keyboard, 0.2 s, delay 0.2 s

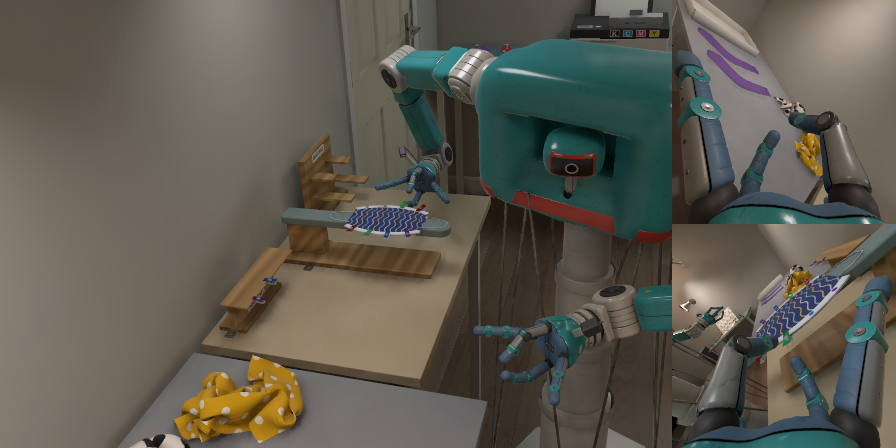R 105 852 1688, -44 10 -89, -3 99 12, 23, tips 0 -18 123, 94 0 111, 0 19 124, -95 0 109. L 188 742 871, -91 9 -41, -9 -100 -3, 18, tips 0 16 123, 95 0 110, 0 -16 123, -96 0 109. Base. Camera 988, -5 48 88, 99 10 0

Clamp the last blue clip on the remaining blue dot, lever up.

R> a21 r27 s17 e4 x5 thumb 0 -3 2 middle 0 4 3 ring -1 0 -1
